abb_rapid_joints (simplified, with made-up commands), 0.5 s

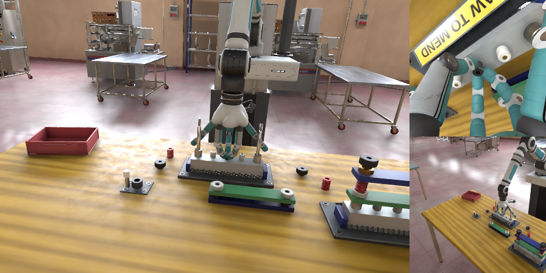R joints 6 43 100 0 36 -3, 600 -58 73, 0 0 -100, 100 -6 0, 11, tips 0 -13 146, 108 -35 134, 8 11 146, -8 11 146, -105 -34 136. Torso joints 732. Camera 1343 -81 411, -93 -6 -37, -8 100 4
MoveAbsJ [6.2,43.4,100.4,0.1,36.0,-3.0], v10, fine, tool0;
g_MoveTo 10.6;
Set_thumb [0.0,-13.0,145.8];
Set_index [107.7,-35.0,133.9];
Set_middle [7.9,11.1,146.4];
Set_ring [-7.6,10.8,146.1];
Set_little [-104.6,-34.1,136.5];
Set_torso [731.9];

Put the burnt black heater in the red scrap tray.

MoveAbsJ [6.3,39.2,101.4,0.1,39.2,-3.0], v80, fine, tool0;
g_MoveTo 10.4;
Set_thumb [0.0,15.1,125.1];
Set_index [100.4,-32.1,139.9];
Set_middle [-8.2,-11.7,127.5];
Set_ring [7.3,-10.2,128.2];
Set_little [-100.2,-32.6,139.6];
